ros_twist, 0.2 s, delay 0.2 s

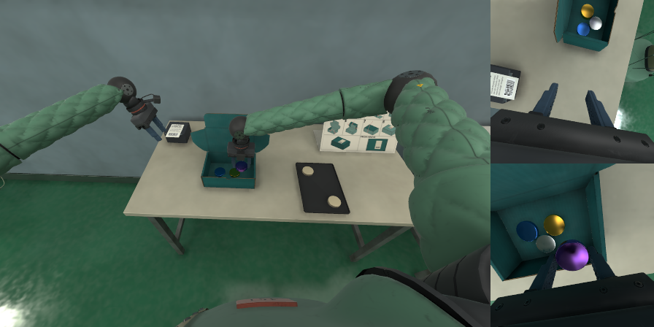R 700 -119 902, 0 0 -100, -25 -97 0, 55. L 843 206 1023, -8 -33 -94, -97 25 0, 51. Base. Head -12 48. Camera 144 -15 1552, 65 -14 -75, -21 -98 0

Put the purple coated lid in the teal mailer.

right_twist: {linear: {x: -0.002, y: -0.004, z: -0.207}, angular: {x: 0.00, y: 0.00, z: 0.00}}
right_gripper: {position: 0.045}
left_twist: {linear: {x: 0.002, y: 0.000, z: -0.002}, angular: {x: 0.00, y: 0.00, z: 0.00}}
left_gripper: {position: 0.051}
cmd_vel: {linear: {x: 0.000, y: 0.000}, angular: {z: 0.00}}
head: {pan: 0.00, tilt: 0.00}
